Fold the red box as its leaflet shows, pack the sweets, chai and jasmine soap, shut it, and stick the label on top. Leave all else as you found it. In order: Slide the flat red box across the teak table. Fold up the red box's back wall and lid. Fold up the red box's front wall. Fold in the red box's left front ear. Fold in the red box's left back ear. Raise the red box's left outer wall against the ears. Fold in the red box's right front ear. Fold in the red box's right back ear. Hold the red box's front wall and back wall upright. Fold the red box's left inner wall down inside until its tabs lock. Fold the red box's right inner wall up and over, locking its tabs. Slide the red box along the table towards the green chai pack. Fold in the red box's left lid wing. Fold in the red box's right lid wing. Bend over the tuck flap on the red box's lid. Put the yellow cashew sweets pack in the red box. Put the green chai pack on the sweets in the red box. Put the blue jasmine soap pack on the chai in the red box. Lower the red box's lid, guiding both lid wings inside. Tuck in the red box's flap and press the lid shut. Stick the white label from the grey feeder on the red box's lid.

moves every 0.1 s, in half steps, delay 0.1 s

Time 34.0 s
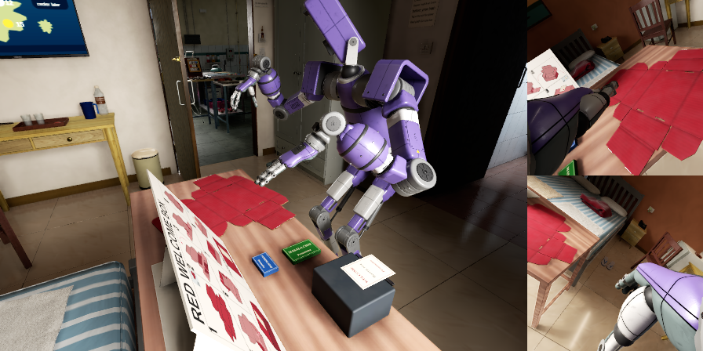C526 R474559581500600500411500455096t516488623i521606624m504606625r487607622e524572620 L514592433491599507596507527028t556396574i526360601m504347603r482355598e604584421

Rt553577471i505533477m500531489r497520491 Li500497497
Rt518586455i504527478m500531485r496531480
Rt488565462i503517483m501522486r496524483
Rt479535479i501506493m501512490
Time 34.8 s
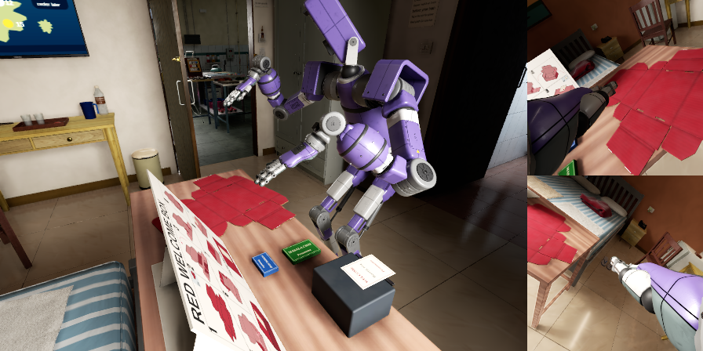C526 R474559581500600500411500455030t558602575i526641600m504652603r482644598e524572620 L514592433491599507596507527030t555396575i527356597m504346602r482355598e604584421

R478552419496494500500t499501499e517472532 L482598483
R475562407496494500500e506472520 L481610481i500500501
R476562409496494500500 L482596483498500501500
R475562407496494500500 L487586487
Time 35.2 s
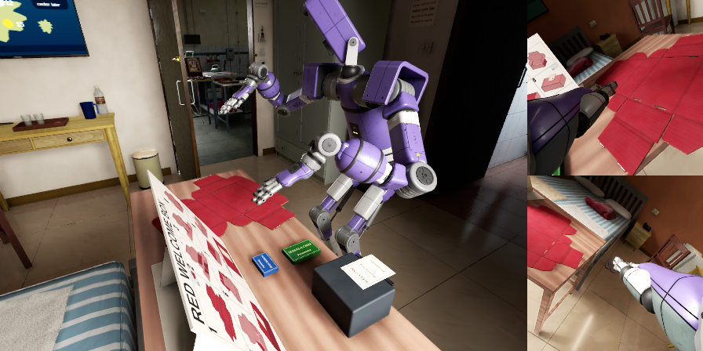C526 R470568567500600499412500452029t556604575i527643598m504654602r482645597e526567625 L511608430491599507596507526030t555396575i527356596m504346602r482355598e608589425

R473562408494494501500 L493570493
R472562407e463530452 L498554497
R473562404495494503500e465548437 L499536498i500500499
R473564404495494503500
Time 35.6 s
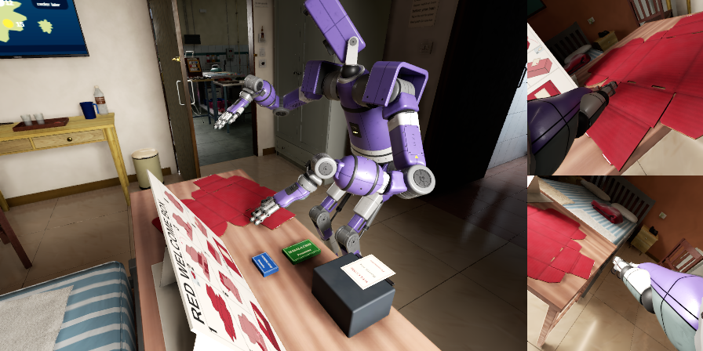C526 R465581549500600497414499449029t555604574i527643598m504654602r482645597e520568619 L509623428491599507596507526030t555396575i527356597m504346602r482355598e610593429

R474562405494494501500
R474562405496494500500
R473562404496494500500
R474562405497494502500 Li500500501
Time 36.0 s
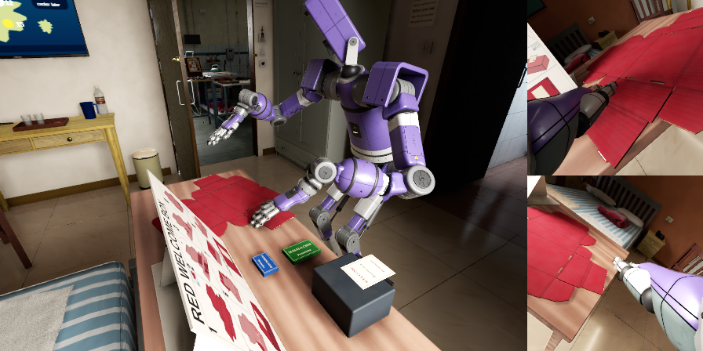C526 R459594529501600494416497445029t555604574i527643598m504654602r482645597e514578604 L509625428491599506596507526030t555396575i527356596m505346602r482355598e610593429

R475562407495494503500
R474562405495494503500
R473560408497494502500
R475560414497496502500 Li500500499
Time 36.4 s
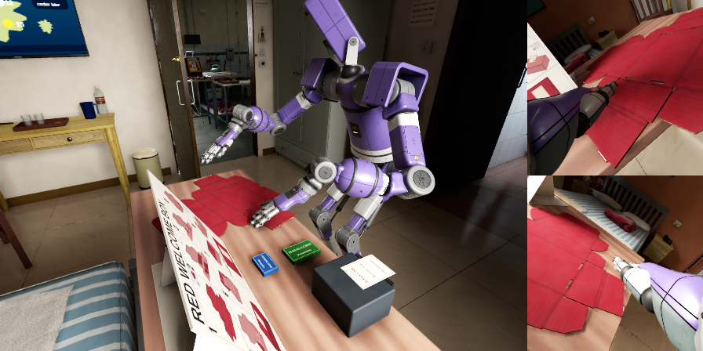C526 R454607510500600491419495442029t555604574i527643598m504654602r482645597e511586588 L509625428491599506596507526030t555396575i527356597m505346602r482355598e610593429

R478558427497496502500
R483554442 Li500500499
R488548462497498502500
R494542483
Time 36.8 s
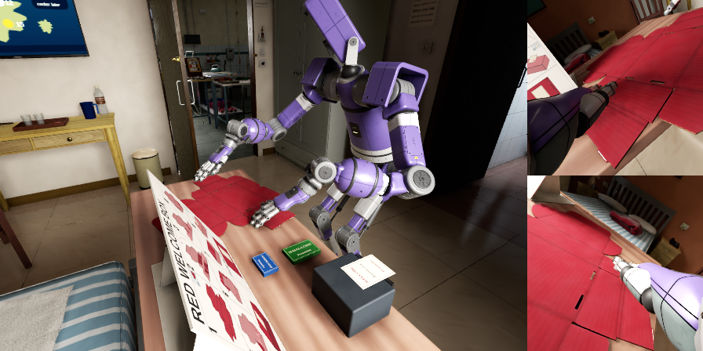C526 R449619495500599490421494440029t555604574i527643598m504654602r482645597e511589574 L509625428491599506596507526030t555396575i527357596m505346602r482355598e610593429

R500532496
R500518500500500500500
hold
hold
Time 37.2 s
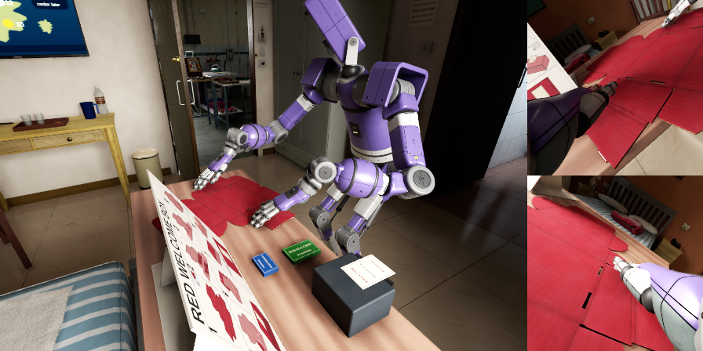C526 R449625493500599489421493439029t555604574i527643598m504654602r482645597e512590572 L509625428491599506596507526030t555396575i527357596m505346602r482355598e610593429

hold
R510500501 L500502512
R524502504 L504504521500502500500
R540504515500506500500 L511504517500506500500
R551502525500512500500 L516502507500512500500
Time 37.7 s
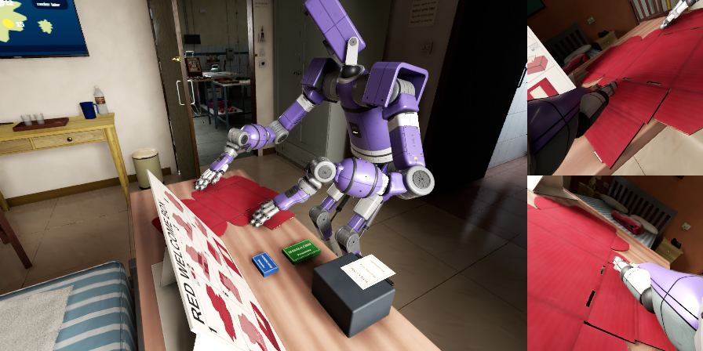C526 R451626493500599489421493439029t555604574i527643598m505654602r482645597e513591573 L509626430491599506596507526030t555396575i527357596m504346601r482355598e610594430

R557502530500516500500m501500500r500499501 L520500502500516500500
R558502532502516499500m500499500 L521500503500518500500
R558502532502516499500m500498502 L518500503500518500500m501502502
R558502532502518499500 L518500503499516498500m502502502
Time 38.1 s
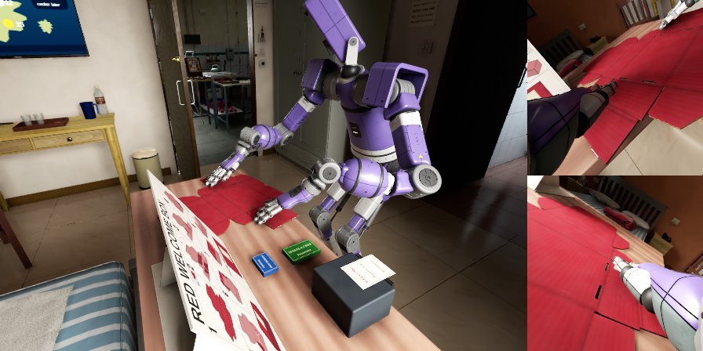C526 R462626498498599488415492448030t555604574i527643598m505655599r482645597e521596580 L513626431491599507598508516030t555396575i527357596m503345601r482355598e615591428

R557502530501516497500 L517502504501516497500
R560502531501516497500m500497503 L517502504502518499500
R559502529502516499500m500497504r500499501e538512526 L518502505502518499500m503502503
R556502526502516499500m499497504e535512523 L516502507500516500500m504503503
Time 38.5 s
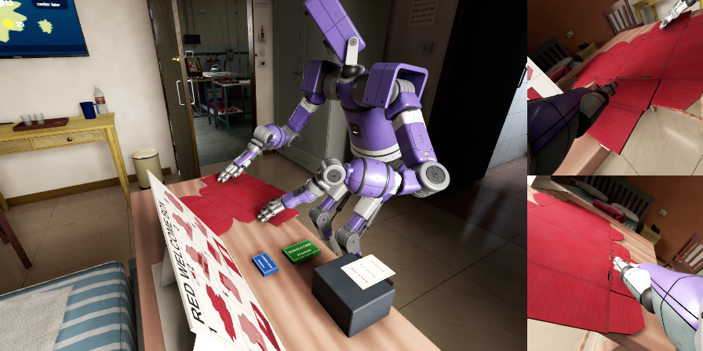C526 R474626505497599489410493458030t555604574i527643598m505655600r482645597e529600586 L516626431492599508600507505030t555396575i527357596m502346600r482355598e618588425

R537502517501510497500m499496504 L510500505m504503504
Rm499496504 L504500502499506498500
Rr500499501 Lm504503504
Rm499496505 Lm504502502
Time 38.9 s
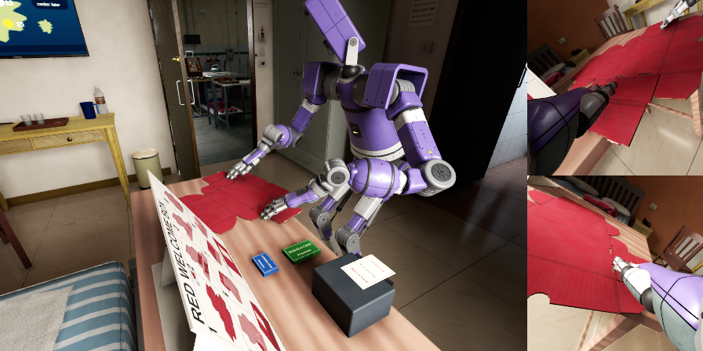C526 R481626509496599489407492465030t555604574i527643598m505654600r482645597e534601589 L518626432493599508600508498030t555396575i527357596m503346601r482355598e620586423

R500500500r500499502 Lm505502502
R490480499499494498500
R477462498499486498500r500500501 Lm505503503
R462466500499476498500m500498502r500500499
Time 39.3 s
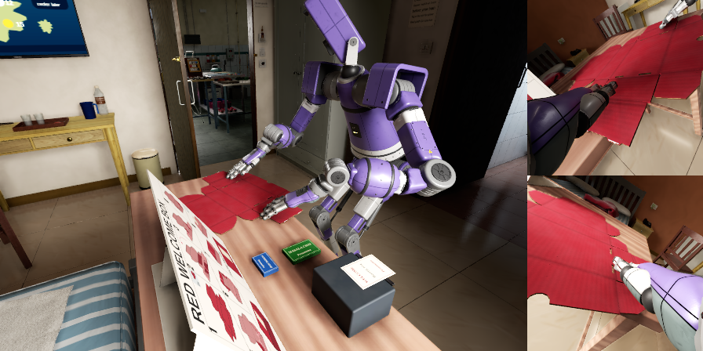C526 R481624509497599489407493464029t555604574i527643598m504652603r482644598e534601590 L518626432493599508600508498030t555396575i527357596m504346601r482355598e620586423

R454484505498468497500m501502498 Lm504504503
R449496506497464495500m501503497r500502497
R447496505495462496500r500503497 Lm503504504
R444496504496462498500 Lm502502502
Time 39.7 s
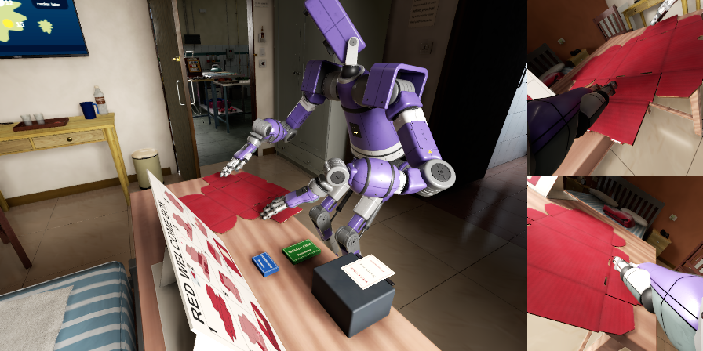C526 R472620509501599488416494446029t555604574i527643598m504653603r483642601e525595593 L518626432493599508600508497029t555396575i527357596m506347602r482355598e620586423

R444498504496464498500
R443500503496464498500r500501498 Lm502502503
R443500503496464498500 Lm501501503
R445502499496466498500r500499500 Lm501502503
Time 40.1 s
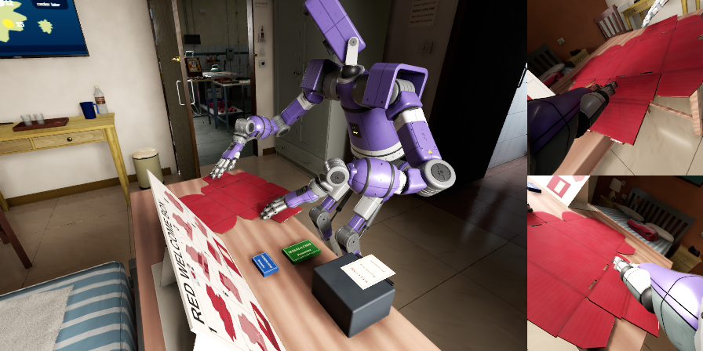C526 R461620510507599487434494425029t555604574i527643598m505653602r483645597e516587594 L518626432493599508600508497029t555396575i527357596m506347601r482355598e620586423

R448504497496470498500r500499501 Lm501503504
R457510496496476498500 Lm501502502
R468516499497482499500
R483526499498490501500 Lm501503503
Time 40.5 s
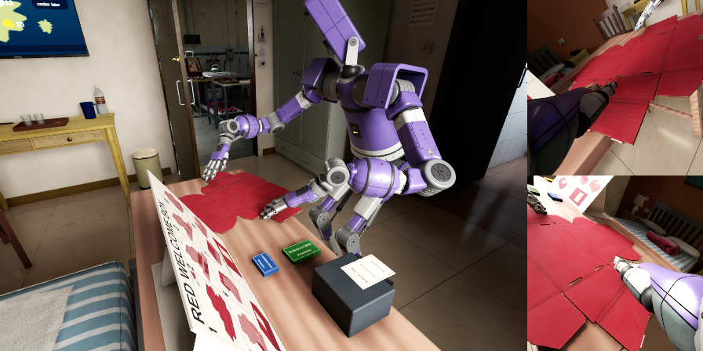C526 R451620510512598486451494413029t555604574i527643598m505653602r483645597e509583588 L518626432492599508600508497029t555396575i527357596m505347603r482355598e620586423

R493530500 Lm501502502
R498522501 Lm500503502
hold
Rm500501499
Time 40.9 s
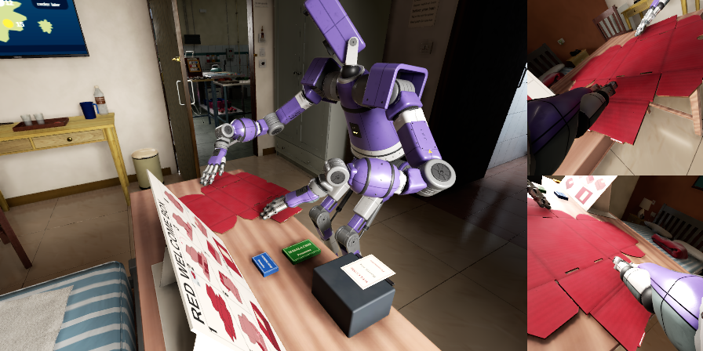C526 R448625510512598486455493411029t555604574i527643598m505654602r483645598e508583585 L518626432493599508600508497029t555396575i527357596m505347602r482355598e620586423

Rm499500500 L500502500m501504504
R502500499
R508500502 L496502500
R518502505 L493502500
R530502514502506499500 L496502493501506497500m500503504
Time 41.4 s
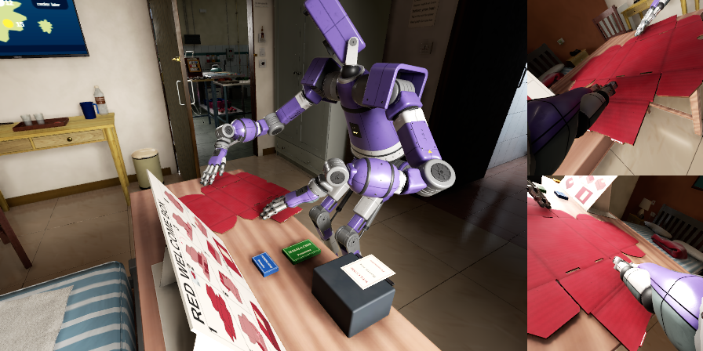C526 R449625510512598486455493411029t555604574i527643598m504654602r483645597e509584586 L518626432493599508600508497029t555396575i527357596m505348602r482355598e619586423

R542502518502512499500m501501499 L500504486501514497500m500503504
R548502520500516500500 L502504485501518497500
R549502519499516498500m502500500 L502504485501516497500m500501502
R551502518499516498500m502499501 L502504485501516497500m499501501
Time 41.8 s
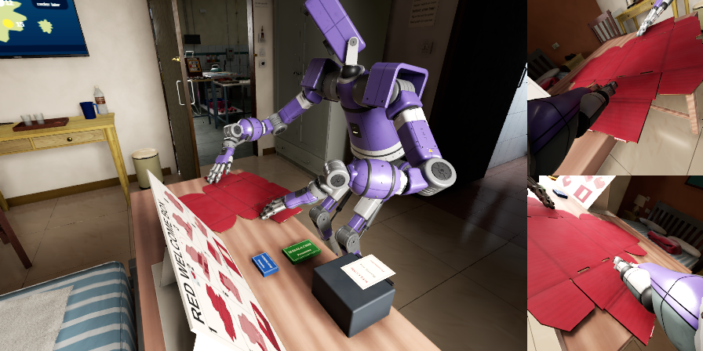C526 R457626513511598485449493414030t555604574i527643598m503656600r482645597e514586593 L518625430493599509599508490028t555396575i527357596m505348604r482355598e619585422

R550502516502514499500 L502504485501516497500m499500501
R550502516502514499500 L500502486500516496500
R552500515502514499500m501498502 L500502486498516497500m499501501
R552502515500516500500m501497503 L499502487499516498500m500501501
